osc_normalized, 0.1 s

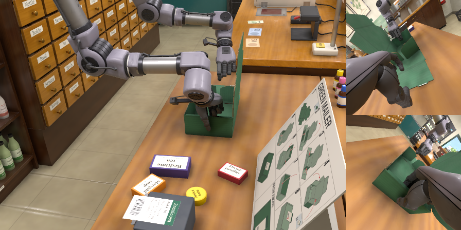R 442 -105 883, 16 4 -99, -6 100 3, 13, tips 15 32 125, 22 61 125, 5 60 125, -11 39 66, -27 37 59. L 434 264 872, 4 -22 -97, -17 96 -22, 27, tips 15 -17 108, 24 -75 109, 5 -43 74, -11 -40 66, -27 -38 60. Base. Camera 622 -1111 1504, -25 83 -49, 97 25 -6

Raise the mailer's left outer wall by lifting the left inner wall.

[0.000, 0.000, 0.000, 0.000, 0.000, 0.000, 0.73, 0.000, 0.000, 0.000, 0.000, 0.000, 0.000, 0.000, 0.000, 0.000, 0.000, 0.000, 0.000, 0.000, 0.000, 0.000, 0.000, 0.000, 0.000, 0.000, 0.000, 0.000, 0.44, 0.000, 0.000, 0.000, 0.000, 0.000, 0.000, 0.000, 0.000, 0.000, 0.000, 0.000, 0.000, 0.000, 0.000, 0.000, 0.000, 0.000, 0.000]
